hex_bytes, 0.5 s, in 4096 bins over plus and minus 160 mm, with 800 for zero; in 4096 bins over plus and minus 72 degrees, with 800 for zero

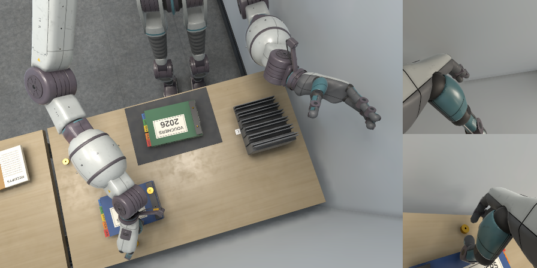R -237 1136 -175, -3 99 -11, -31 -11 -95, 19, tips 24 31 133, 26 86 136, 9 54 92. L 339 665 174, -7 -56 -83, -100 -2 9, 119, tips 21 14 152, 30 -130 154, 6 -130 154. Base. Camera 1189, 1 98 19, 100 -1 0

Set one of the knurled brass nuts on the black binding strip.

7C796F8B68637E68B6D6D800800800800800800800800800800800800800800800000800800800800800800800800800800800800
